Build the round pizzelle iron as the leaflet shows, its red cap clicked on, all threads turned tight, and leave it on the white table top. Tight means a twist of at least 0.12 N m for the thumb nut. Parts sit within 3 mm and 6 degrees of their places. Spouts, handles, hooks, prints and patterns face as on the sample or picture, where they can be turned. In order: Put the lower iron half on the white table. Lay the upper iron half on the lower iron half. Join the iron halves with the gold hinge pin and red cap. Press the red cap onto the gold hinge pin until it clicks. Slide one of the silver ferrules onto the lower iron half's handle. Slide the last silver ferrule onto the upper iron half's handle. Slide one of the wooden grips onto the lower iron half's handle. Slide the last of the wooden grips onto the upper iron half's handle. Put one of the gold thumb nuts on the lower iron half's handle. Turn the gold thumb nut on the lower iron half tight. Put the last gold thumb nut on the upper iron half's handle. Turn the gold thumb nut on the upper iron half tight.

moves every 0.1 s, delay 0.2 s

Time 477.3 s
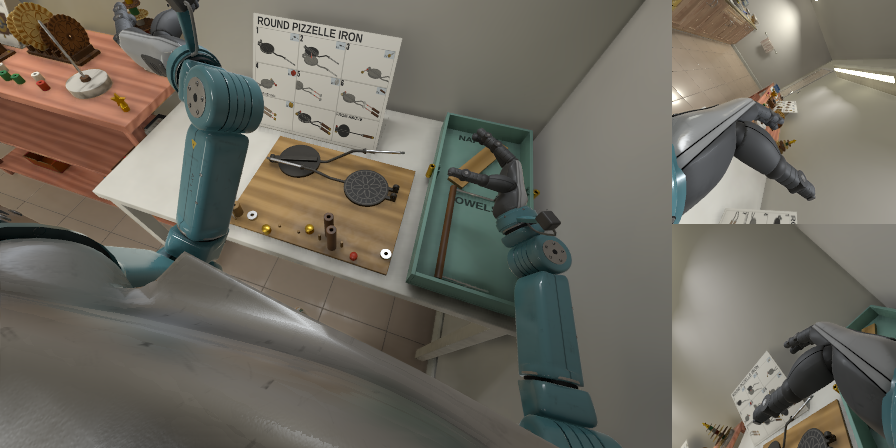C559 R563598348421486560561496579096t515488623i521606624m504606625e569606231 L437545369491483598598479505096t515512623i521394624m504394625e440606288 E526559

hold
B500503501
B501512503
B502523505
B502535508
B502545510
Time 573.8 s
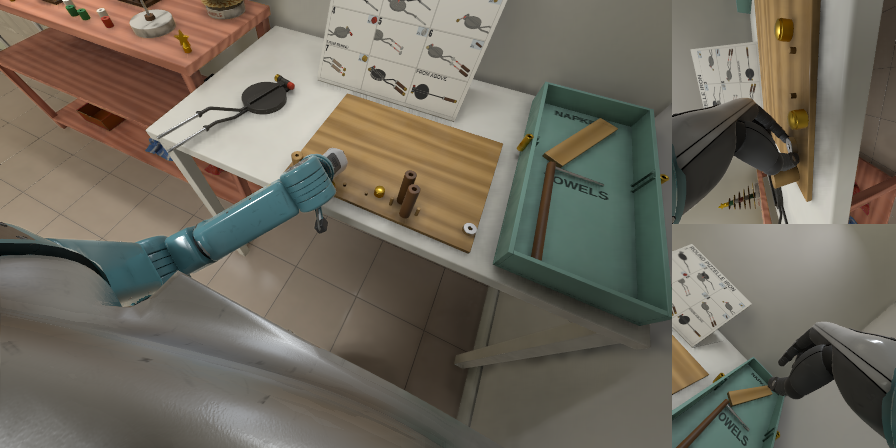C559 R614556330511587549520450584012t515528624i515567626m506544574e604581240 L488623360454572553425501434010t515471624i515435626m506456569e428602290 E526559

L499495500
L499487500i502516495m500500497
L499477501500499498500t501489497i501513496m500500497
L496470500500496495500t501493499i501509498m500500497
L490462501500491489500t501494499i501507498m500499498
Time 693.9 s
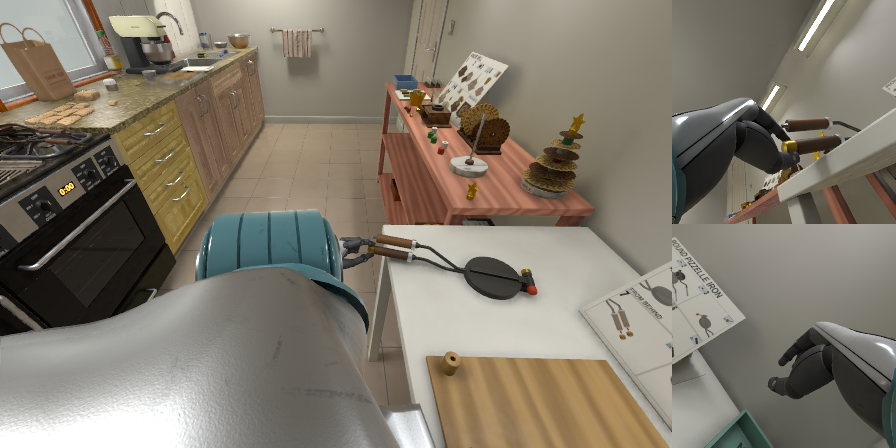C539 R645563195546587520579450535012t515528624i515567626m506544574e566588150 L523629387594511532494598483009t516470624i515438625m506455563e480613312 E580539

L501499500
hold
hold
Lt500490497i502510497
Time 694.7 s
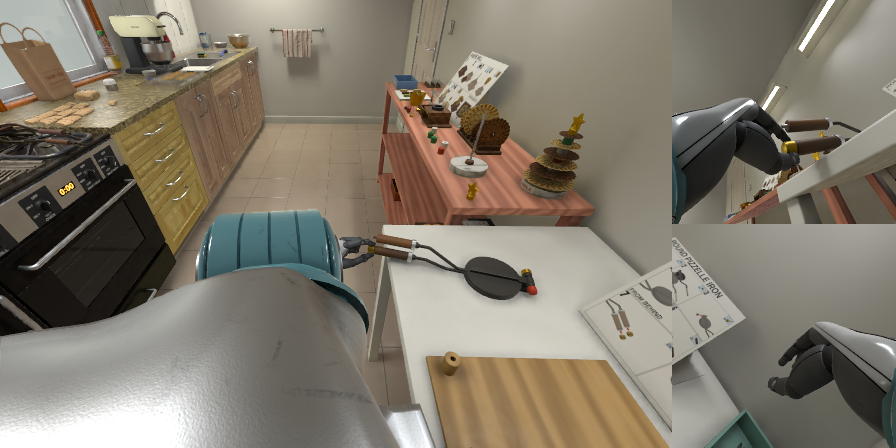C539 R645563195546587520579450535012t515528624i515567626m506544574e566588150 L523629387594511531494598483010t515472624i516438625m506455563e480613311 E580539

L501498501468500510500t500501500i500497500
L501496502461500511500t501505500i500494500m500500501
L501496503459499512500t500504500i499493500m500502504
L500497503460498512500i499495500m500500506
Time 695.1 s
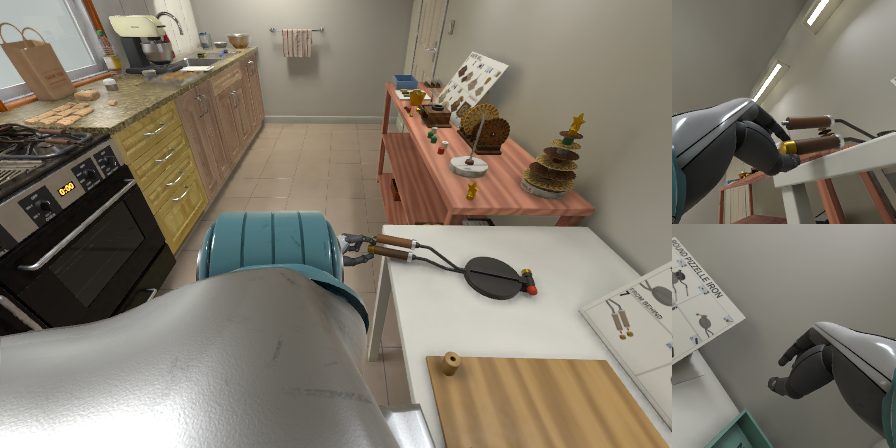C539 R645563195546587520579450535012t515528624i515567626m506544574e566588150 L523629387593527526486590458013t515473624i516436625m506455563e476615302 E580539

L500497503462498511500i500498500m500500506
L501498503464499510500m500500506
L501499504466499509500m500500502
L501499504464499510500m500500502
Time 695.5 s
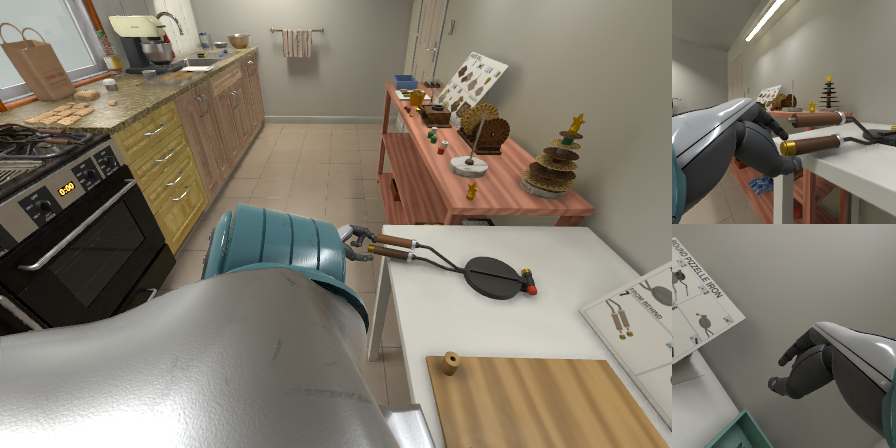C539 R645563195546587520579450535012t515528624i515567626m506544574e566588150 L523628387585553501474543413020t515477624i515429625m506456569e451606301 E580539

L501499504459499511500m500500502
L501501505454499513500m500501503
L501503506449499515500m500500502
L502503506448499516500m500500501
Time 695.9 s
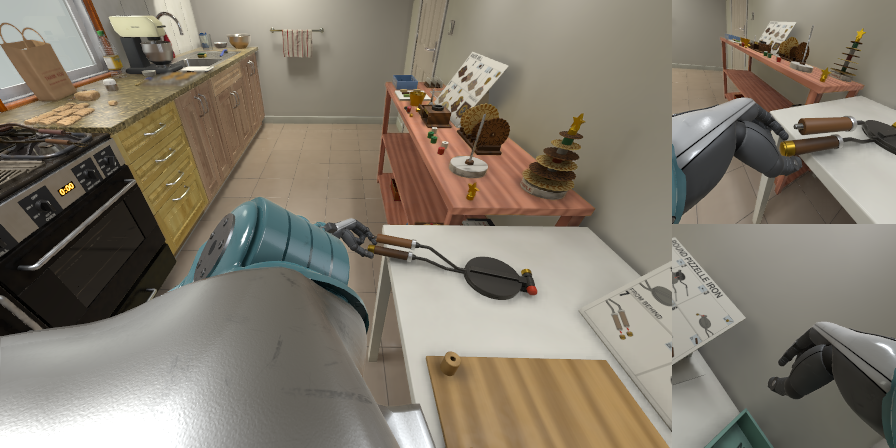C539 R645563195546587520579450535012t515528624i515567626m506544574e566588150 L524628387577558474471495404020t515477624i515429625m507456572e440593316 E580539

L501503504450499515500
L501503503454500514500
L501502503464500511500
L500501503474500508500
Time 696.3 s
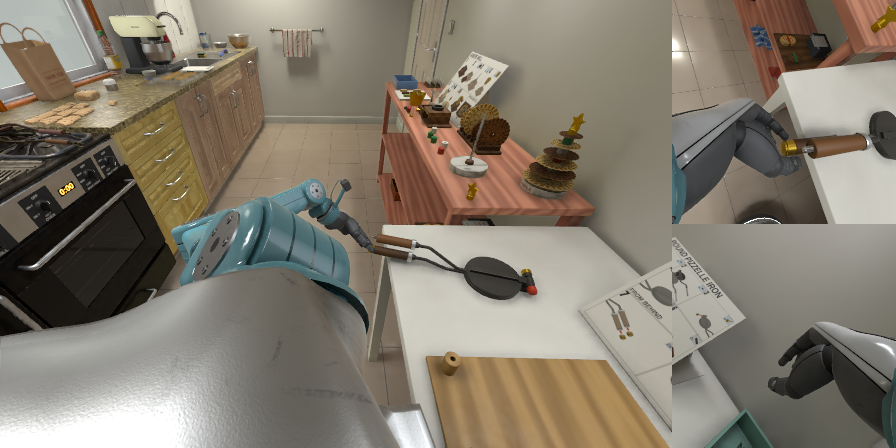C539 R645563195546587520579450535012t515528624i515567626m506544574e566588150 L523630388567539437481427435019t515477624i515429625m507456574e449579341 E580539

L499502501479500507500
L500502500482500506500
L500501500489500504500
hold
